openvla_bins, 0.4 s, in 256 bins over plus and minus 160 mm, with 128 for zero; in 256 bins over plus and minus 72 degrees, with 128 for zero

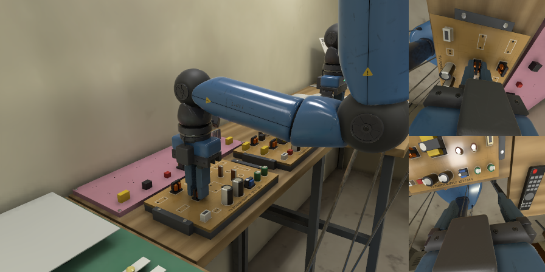R 374 -59 988, 4 94 34, 61 -29 74, 94. L -13 117 725, 4 94 34, -79 -18 59, 17. Camera 382, -4 -94 -34

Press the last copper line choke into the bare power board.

128 128 128 128 128 128 255 128 127 127 128 128 128 138
